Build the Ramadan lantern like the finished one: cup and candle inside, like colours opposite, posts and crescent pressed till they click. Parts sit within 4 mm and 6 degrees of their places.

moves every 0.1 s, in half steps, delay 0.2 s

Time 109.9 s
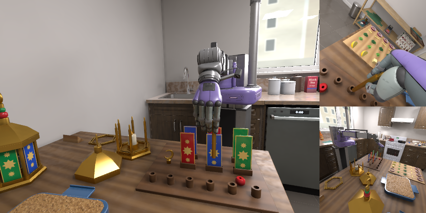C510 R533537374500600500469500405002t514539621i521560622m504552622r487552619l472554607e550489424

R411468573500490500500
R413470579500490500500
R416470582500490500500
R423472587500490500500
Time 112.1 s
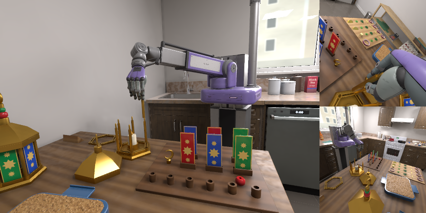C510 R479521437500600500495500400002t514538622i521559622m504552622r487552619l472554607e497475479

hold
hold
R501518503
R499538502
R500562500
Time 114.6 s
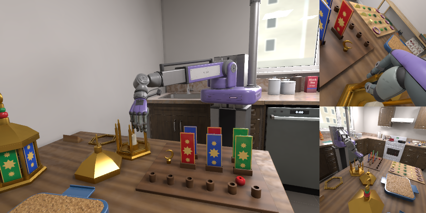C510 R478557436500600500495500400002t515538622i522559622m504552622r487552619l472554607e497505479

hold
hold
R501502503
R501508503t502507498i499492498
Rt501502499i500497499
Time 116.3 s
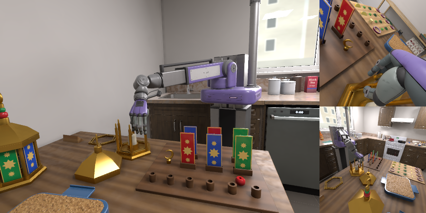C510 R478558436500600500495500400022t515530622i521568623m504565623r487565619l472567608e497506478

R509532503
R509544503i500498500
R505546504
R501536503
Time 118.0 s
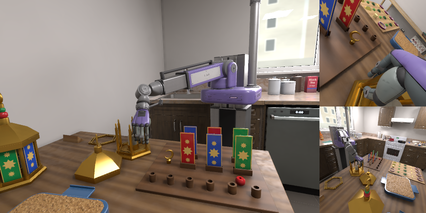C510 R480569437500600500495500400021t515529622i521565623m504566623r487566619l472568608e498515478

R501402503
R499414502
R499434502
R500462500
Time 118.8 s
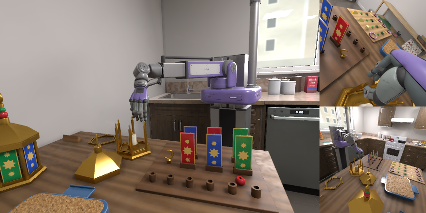C510 R480543437500600500495500400021t515529622i521565623m504566623r487566619l472568608e498494479

R501498503t500491502i499512501m500493497r500496499
Rt500477503i497525499m501483488r501483491l503490497
Rt500468501i495532496m502478475r503473477l507474487
Rt501471498i496526495m502480471r504473464l509469471
Rm501489482r503484474l506478470
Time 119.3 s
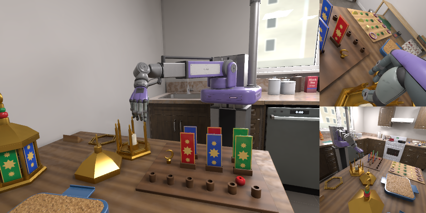C510 R480543437500600500495500400033t515519624i520578624m504557618r487559617l473565608e498494479

Rt500492498m501494491r501496486l503491479
Rm500498494r500499494
Rm500499495r500499495l502499497
R495496513t500503500i500497501r500498496l501500496
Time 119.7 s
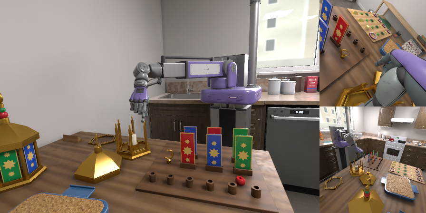C510 R480543437500600500495500400064t515491622i516603619m506538592r491533583l481533577e498494479

R486490531500504500500t500507500i499494502l501500497
R474494559500508500500t500509500i499491503
R462506584500512500500t500510500i499490503
R452522601500514500500t500509497i500490498
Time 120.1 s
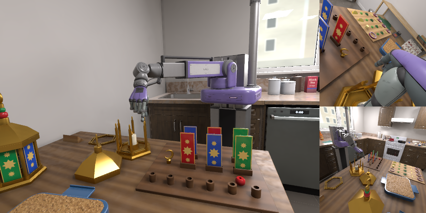C510 R479543439500600500494500400060t515494622i516601619m506537587r491532579l481532571e498493481

R446532606500514500500t500511489i500490491
R441536602502514501500t500510487i501490485
R437540596502514501500t500508488i501490486
R432542590502516501500t501508493i501490492
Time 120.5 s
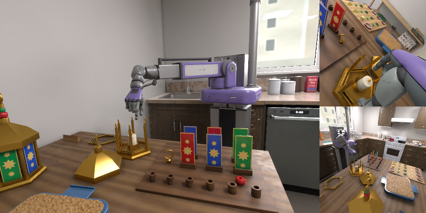C510 R470546457500600499486499401039t515507618i515587619m506537587r491531578l481532571e493496496

R425546587500516500500t501509495i501490497
R419546581500514500500t502510497i500501501
R415546573502514501500t501509498i500501500
R412548565502514501500t500502499i501495498m500499499r500500498l501500499
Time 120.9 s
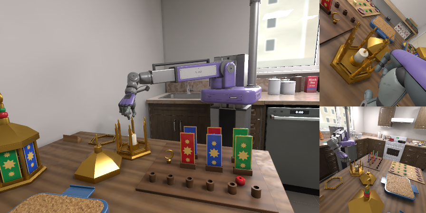C510 R456555475500600499476500403022t516519606i517575606m506536587r491531578l481532571e483503511

R409548560502514501500t500498500i500502499m500500501r500500499l501500500
R407550555501514503500t500500499i500501500m500500501
R406550551501514503500t500503500i500499500
R420548543499512502500i500495500
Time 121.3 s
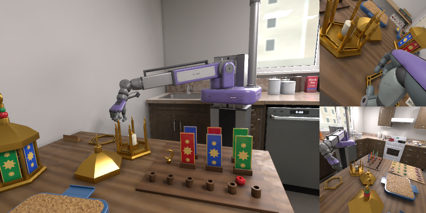C510 R439565488501600500467500406015t517524604i517573605m506536586r491531578l482532570e469512521

R437542532500510500500t500503500i500495500
R463530518i501495500
R485514507t500499500i500499500
Rt500500499i500497498m500500498r500500499l501500499
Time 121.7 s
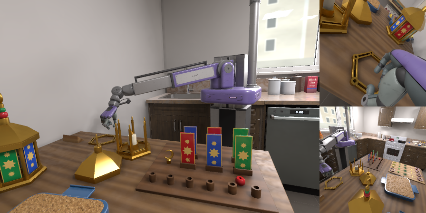C510 R423574497501600499459500409011t517527604i517572605m506536587r491531578l482532571e455520528

Rt500498500i500498500m500500499r499500500l501500500
Ri500499500r499500500
R502498501t500502500i500498500r500500499l501500500
Rt500501500i500499500m500500501r501500500
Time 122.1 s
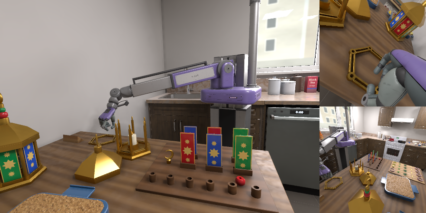C510 R420576498501600500458500409010t517527604i517569605m506536586r491531578l482532570e453522528

R502506501t500502499i500498499
R502522501t501506498i501493497m500499497r500499497l501500498
R501536503t500501500i500498500m500501500r499500500l500501501
R503544503t500499501i499501501m500501501
R504542501i499503502r500500501
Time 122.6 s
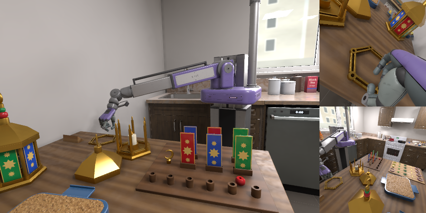C510 R421578498500600500458500409006t517530603i518566604m506536586r492531578l482532570e453523528

R502532501m500500501
R500518500i500501500
hold
R502502501
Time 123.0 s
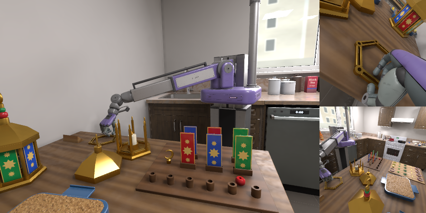C510 R421586498500600500458500409007t517529604i518566605m506537587r491531578l482533571e453530528

Rt500501500i500499501
Rt500505500i500496500
hold
R502502501i500496500
Rt500502500i500496500
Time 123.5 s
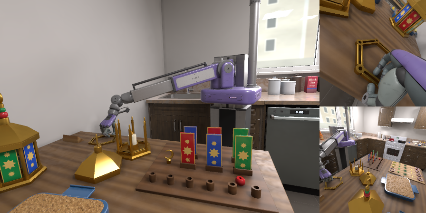C510 R421587498500600500458500409005t517530604i518565604m506536587r491531578l482533571e453531528

Rt500497500i500496500
Rt500498500i500500501
Rt501504497i501496498m500499498r500499497l501499498
Rt501511495i502491495m500498496r500499496l501499496
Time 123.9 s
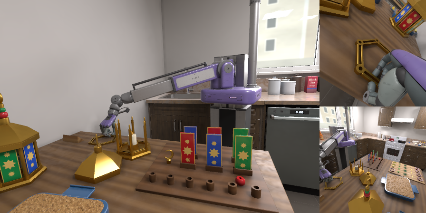C510 R421587498500600500458500409001t517532604i519561604m506536587r491531578l482533571e453531528

Rt502514493i503488492m500498496r500499496l502499496
Rt501512494i502488493m500498496r500499496l502500496
Rt501514493i500487492m500498496r500499496l502500496
Rm500499496r500499496l501499496
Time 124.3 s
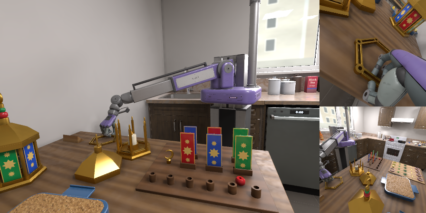C510 R421587498500600500458500409000t519534603i524559603m506534583r492530575l483531567e453531528

Rt502513493i500486492m500499496r500499496l501499496
R502498501i503487493m500499496r500499496l501499496
R502482501i503487492m500499496r500499496
R502460501m500499496r500499496l500500498
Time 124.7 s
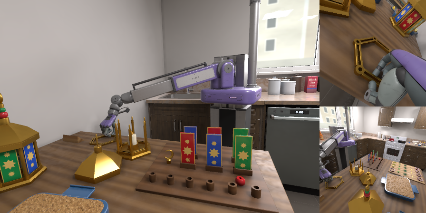C510 R421587498500600500458500409000t516535604i519560604m506533578r492529570l484530561e453531528

R503428499i503486491m500499496r500500496
R508404495
R519388484m500500497r500500497l500501499
R533386474
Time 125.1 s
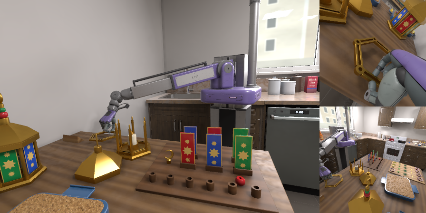C510 R421578498500600500458500409000t517535604i519560604m507531573r492528567l483530558e453525528

R548394462
R561404452t503513492m500501499r500501498
R573416442
R579426436
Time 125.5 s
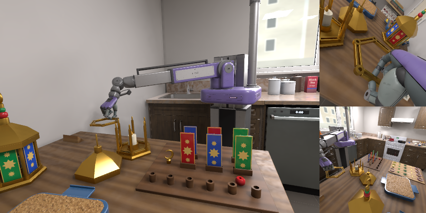C510 R428557492500600500458500409000t517535604i519560604m507532571r492528565l483531557e459507524

R585442433
R589452428
R592464425
R594472424
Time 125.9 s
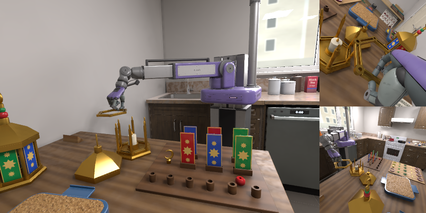C510 R443544479500600500458500409000t517535604i520560604m507532570r492529564l483531557e474495514

R592486425
R586500430497502501500
R567514446
R544522467498500499500
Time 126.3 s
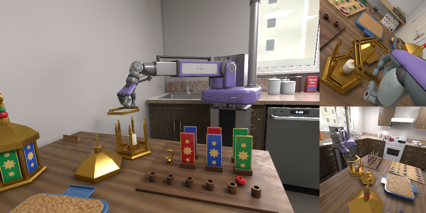C510 R461540464500600500458500409000t517535604i520560604m507532570r492529564l483531557e491490503

R521518484
R508508496
hold
hold
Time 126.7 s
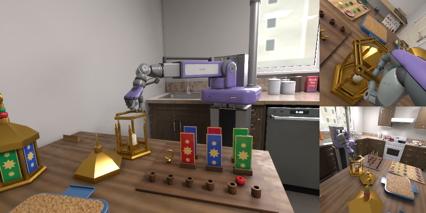C510 R469544458500600500458500409000t517535604i520560604m507532570r492529564l483531557e500493497

hold
R499506502499504502500
R499514502500510504500
R501518503500512504500
R501516503500512504500
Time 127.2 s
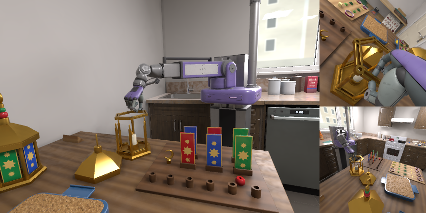C510 R469544458500600500457500410000t517535604i520560604m507532570r492529564l483531557e500494497

R501510503
hold
hold
hold
